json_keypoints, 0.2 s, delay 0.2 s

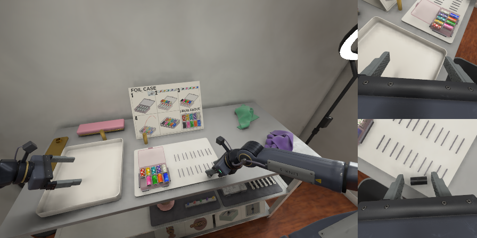R 421 -258 825, 43 30 -85, 56 -83 -1, 54. L 472 283 915, 32 -69 -64, -91 -42 0, 110. Base. Camera 56 -20 1414, 77 -18 -61, -23 -97 0
{"right": {"points": [368.9, -294.7, 926.8, 400.2, -227.6, 825.2, 442.0, -289.3, 824.7]}, "left": {"points": [433.1, 366.0, 992.2, 413.1, 255.1, 915.3, 530.8, 310.4, 914.9]}, "base": [0.0, 0.0, 0.000]}

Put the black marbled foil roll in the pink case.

{"right": {"points": [370.4, -293.7, 914.8, 402.1, -227.1, 813.1, 443.4, -289.0, 812.6]}, "left": {"points": [432.9, 366.3, 992.1, 413.0, 255.4, 915.2, 530.7, 310.6, 914.8]}, "base": [0.2, 0.2, 0.000]}
